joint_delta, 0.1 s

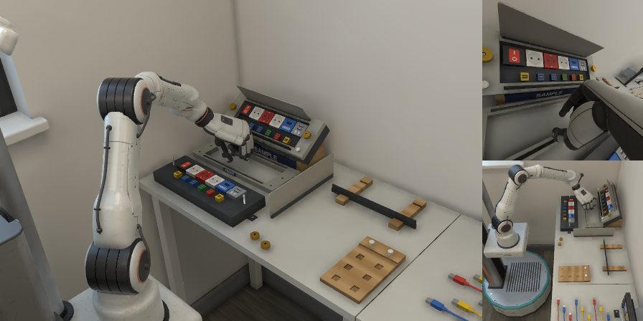R joints -35 27 93 -65 63 94, 674 273 52, 14 9 -98, 71 -71 4, 16, tips 22 40 177, 22 93 178, 8 62 105, -14 57 94, -30 56 84. Torso joints 385. Base. Camera -303 -835 929, 57 64 -52, 71 -70 -8

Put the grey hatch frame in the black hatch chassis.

R518452567527360371501t500500500i500499500m501501500r500500500l500500499 B500500500
